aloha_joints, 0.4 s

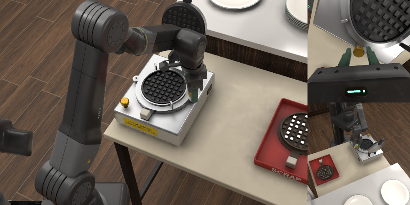R joints 32 41 84 0 54 45, 459 -329 885, 1 0 -100, 98 21 1, 42. Torso joints 423. Base. Camera -493 -367 2047, 61 11 -78, 6 -99 -9
[0.566, 0.724, 1.467, 0.007, 0.948, 0.794, 0.38, 0.423, 0.000, 0.000, 0.000]

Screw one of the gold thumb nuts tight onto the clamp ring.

[0.564, 0.724, 1.466, 0.001, 0.949, -0.090, 0.38, 0.423, 0.000, 0.000, 0.000]
